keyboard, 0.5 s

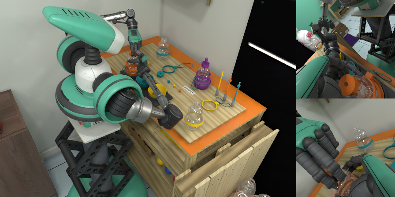R -72 838 1318, -67 33 66, 71 0 71, 58, tips 16 10 124, 24 82 125, 6 84 125, -10 43 56, -22 42 51. L -80 795 1323, 0 100 0, -25 0 97, 51, tips 15 -13 124, 24 -79 125, 6 -79 125, -10 -41 61, -22 -39 55. Base. Camera 1848, 1 66 75, 100 -2 0

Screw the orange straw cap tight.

R> x15 L> d1 q51 x1 ring 0 0 2 little 1 0 1
